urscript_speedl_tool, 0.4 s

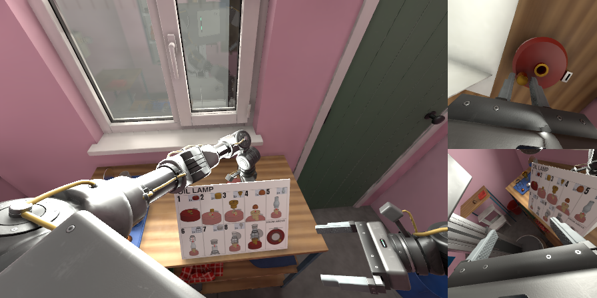R 223 438 135, -83 53 16, 33 24 91, 110. L 97 721 495, 0 100 0, -26 0 97, 31. Base. Camera 1575, 0 68 73, 100 0 0

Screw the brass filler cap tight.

speedl(in_tool([0.000, 0.000, 0.000, 0.00, 0.00, 0.00]), a=5) # right
rq_move(0) # right
speedl(in_tool([0.000, -0.002, 0.000, 0.00, 0.00, -0.01]), a=5) # left
rq_move(254) # left
set_base([0.000, 0.000, 0.000])
